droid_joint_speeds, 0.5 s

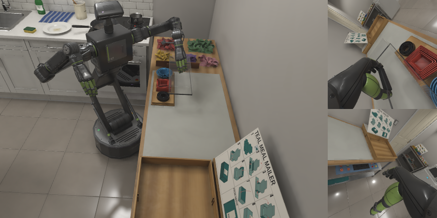R joints 92 72 -48 106 -98 101 -150, 434 -372 308, 0 0 -100, 100 0 0, 96, tips 15 -12 123, 21 106 124, 4 106 125, -13 107 122, -28 104 102. L joints 121 73 -106 116 89 -61 -1, 468 290 199, 19 19 -96, -74 67 -1, 75, tips 15 -6 125, 21 -97 127, 4 -95 126, -13 -93 121, -28 -93 108. Torso joints 410. Base. Camera 1452 -752 1140, -53 49 -69, 64 76 5

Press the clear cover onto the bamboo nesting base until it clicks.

[0.00, 0.00, 0.00, 0.00, 0.00, 0.00, 0.00, 0.00, 0.000, 0.000, 0.000, 0.000, 0.000, 0.000, 0.000, 0.000, 0.000, 0.000, 0.000, 0.000, 0.000, 0.000, 0.000, 0.10, -0.11, -0.04, 0.63, -0.30, -0.07, 0.81, 0.37, 0.000, 0.000, 0.000, 0.000, 0.000, 0.000, 0.000, 0.000, 0.000, 0.000, 0.000, 0.000, 0.000, 0.000, 0.000, 0.001, 0.000, 0.000, 0.000]
